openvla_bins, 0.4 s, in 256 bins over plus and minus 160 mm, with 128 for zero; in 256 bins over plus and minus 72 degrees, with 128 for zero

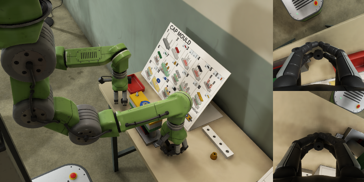R 131 226 1069, -2 73 68, -76 -45 46, 0, tips 18 -6 146, 18 7 146, -18 22 147, -18 -22 146. L -74 41 1261, -2 73 69, -7 -69 72, 0, tips 18 6 146, 18 -7 146, -18 -22 146, -18 22 146. Base. Camera 920, 2 -73 -68

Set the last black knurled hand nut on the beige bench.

128 132 131 128 128 128 36 128 114 129 128 141 130 128 133 129 128 123 129 127 132 132 128 127 128 34 128 141 129 128 115 130 128 123 129 128 133 129 128 128 128
